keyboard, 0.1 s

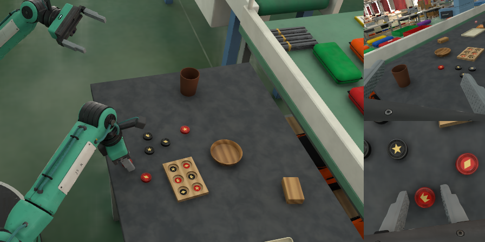R -89 939 739, 32 94 13, 34 1 -94, 46. L -223 746 1068, 90 7 -43, -42 38 -82, 110. Camera 958, 5 72 69, 100 -7 0

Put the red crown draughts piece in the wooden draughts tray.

R> r1 x40
